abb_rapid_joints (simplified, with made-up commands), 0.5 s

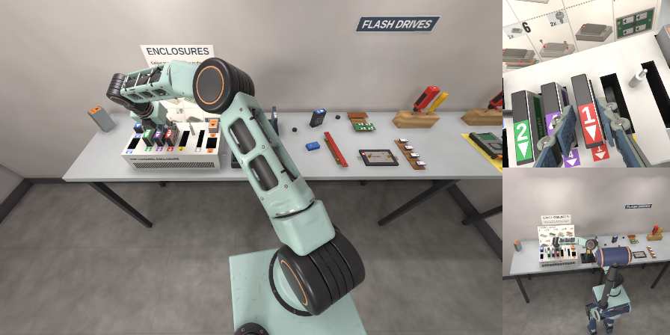R joints -19 58 43 63 -65 63 -102, 644 385 169, 44 -7 -89, -15 -99 0, 35. Torso joints 361. Base. Head -9 53. Camera -6 124 689, 60 -9 -79, -15 -99 0
MoveAbsJ [-18.5,58.1,43.1,63.4,-65.3,63.3,-102.0], v10, fine, tool0;
g_MoveTo 34.9;
Set_torso [361.0];
Set_base [0.0,0.0,0.0];
Set_head [-8.8,52.6];

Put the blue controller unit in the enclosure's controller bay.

MoveAbsJ [-11.8,51.0,46.1,68.0,-62.9,64.7,-106.2], v200, fine, tool0;
Set_base [0.0,0.2,0.0];
